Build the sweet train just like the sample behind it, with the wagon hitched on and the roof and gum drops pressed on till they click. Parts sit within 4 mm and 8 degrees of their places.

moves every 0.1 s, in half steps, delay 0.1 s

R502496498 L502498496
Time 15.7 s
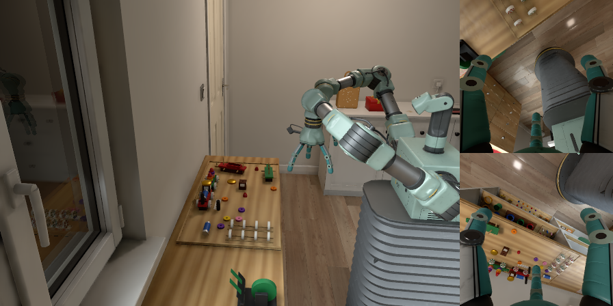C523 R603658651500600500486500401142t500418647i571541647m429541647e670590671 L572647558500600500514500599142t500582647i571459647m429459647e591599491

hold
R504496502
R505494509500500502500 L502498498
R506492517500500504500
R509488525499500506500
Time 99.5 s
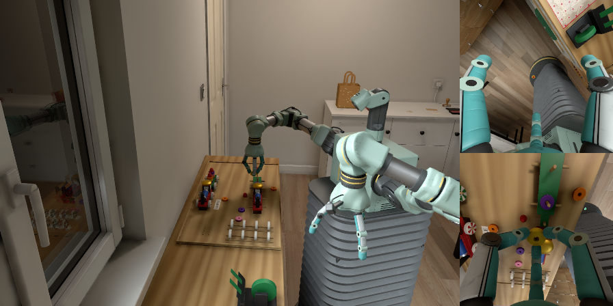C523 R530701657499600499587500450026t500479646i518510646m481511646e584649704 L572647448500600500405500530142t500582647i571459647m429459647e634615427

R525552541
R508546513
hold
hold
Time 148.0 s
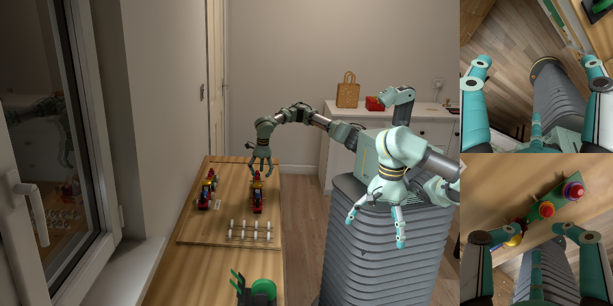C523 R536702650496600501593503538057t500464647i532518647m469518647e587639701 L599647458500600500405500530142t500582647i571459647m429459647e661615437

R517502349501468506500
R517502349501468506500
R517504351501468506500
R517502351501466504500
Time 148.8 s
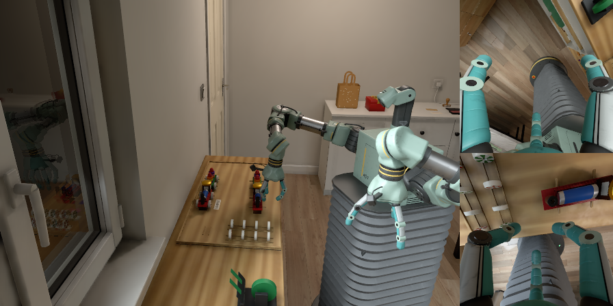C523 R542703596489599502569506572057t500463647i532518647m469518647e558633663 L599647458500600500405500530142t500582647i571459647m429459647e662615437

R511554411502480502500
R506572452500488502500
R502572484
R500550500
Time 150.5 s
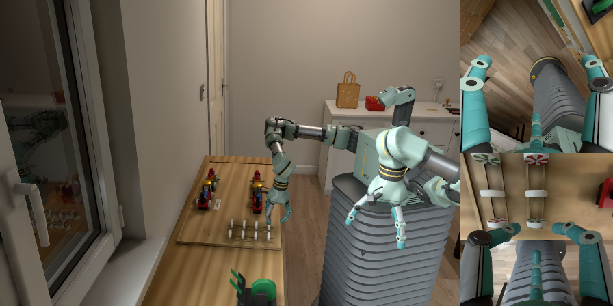C523 R543718577486599502559507581057t500463647i532518647m469518647e551641644 L600647458500600500405500530142t500582647i571459647m429459647e662615437

R502516500
R502536500
R504548502
R502542502t500504500i497498500m503498500
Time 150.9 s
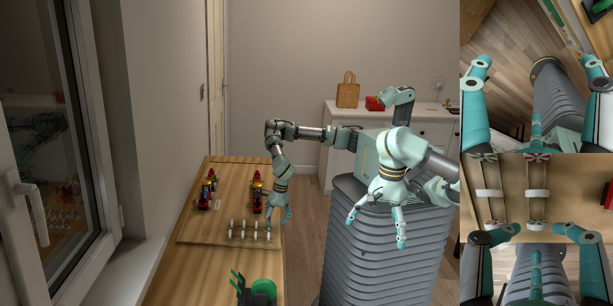C523 R543722577487599502559507581057t500463647i532518647m469518647e551643644 L600647458500600500405500530142t500582647i571459647m429459647e662615437

R502528502t500505500i496498500m504498500
Rt500505500i496498500m504498500
Rt500505500i496498500m504498500
R502498502t500505500i496498500m504498500
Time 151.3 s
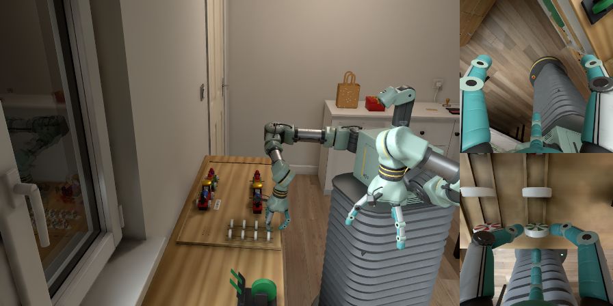C523 R543727577487599502559507581048t500469647i528516646m472516646e550647643 L600647458500600500405500530142t500582647i571459647m429459647e662615437

Ri496498500m504498500
R502494502t500503499i496497499m504498499
R501470504t500507498i491494497m508495497
R502446514t500511495i487491494m512493494
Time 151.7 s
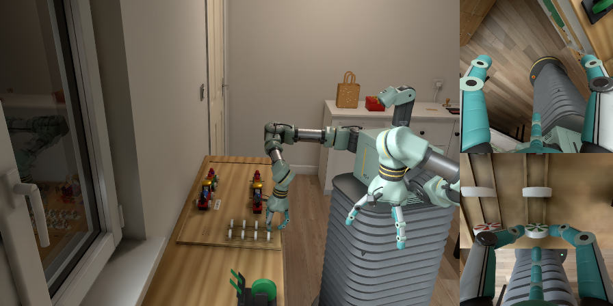C523 R544727577487599502559507581040t500472647i525515647m477514646e550647643 L600647458500600500405500530142t500582647i571459647m429459647e662615437

R505442553t500510496m510494496
R508456598t500511496i489489495m507496497
R512474630500498500500t500510497i491487495
R512482645i492487496m501500501
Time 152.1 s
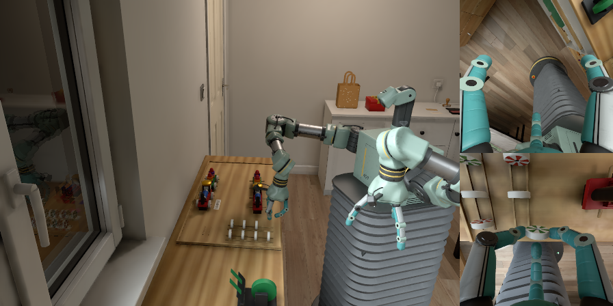C523 R544718588486599501558507581029t500474646i521517646m488507641e553641652 L600647457500600500405500530142t500582647i571459647m429459647e662615437

R512484645t500508498i494488497m498501502
R512486645t500506499i496489498m495503503
R512486643500498500500t500504499i498491498m494503502
R512486645t500503499i498493498m494503502
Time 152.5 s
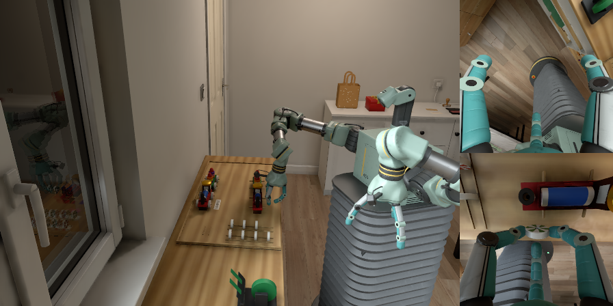C523 R546716614486599501558507581032t500474647i523516647m486509643e565640677 L600647458500600500405500530142t500582647i571459647m429459647e662615437

R512486645t500503499i498494499m495503502e607504608
R512486645502498500500t500503499i498495499m496502502
R510486642t500502499i498496499m497502501
R511494636i498497499m497501500
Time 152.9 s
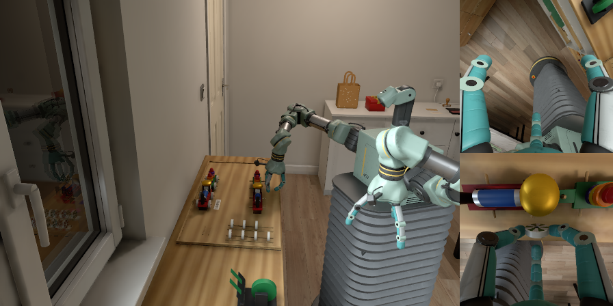C523 R548713640486599500556508582037t500473647i525515647m480512646e585641699 L600647458500600500405500530142t500582647i571459647m429459647e662615437

R511522608m498501500
R509552574502498500500t500504499i496496498m501500500
R503570537t500507498i492493497m505497498
R500570514t500510497i488491495m509495497
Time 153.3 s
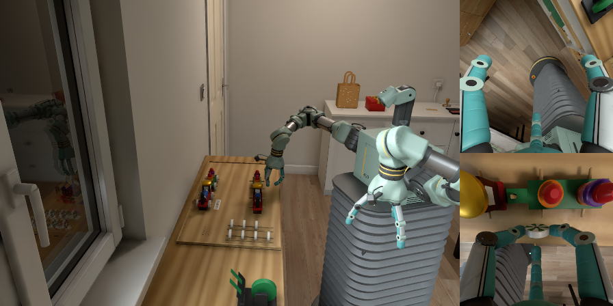C523 R549719658486599501556507583038t500473647i525515647m479512646e602647710 L600647458500600500405500530142t500582647i571459647m429459647e661615437

R502548502
Rt500507497i492491496m502499499
Rt500505498i496491498m497501501
Rt500503499i498492499m495503502
